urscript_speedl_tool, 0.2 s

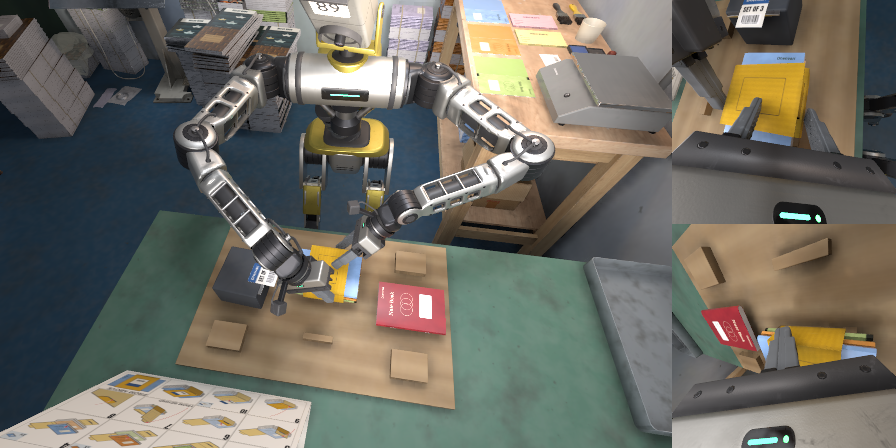R -17 715 301, 49 87 -8, -86 50 14, 0. L 10 708 409, -68 72 -16, 15 35 92, 60. Base. Camera 790, 0 81 58, 100 0 0

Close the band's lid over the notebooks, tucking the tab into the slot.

speedl(in_tool([0.000, 0.000, 0.000, 0.00, 0.00, 0.00]), a=5) # right
rq_move(255) # right
speedl(in_tool([-0.001, -0.006, 0.003, -0.11, 0.00, -0.09]), a=5) # left
rq_move(117) # left
set_base([0.000, 0.000, 0.00])
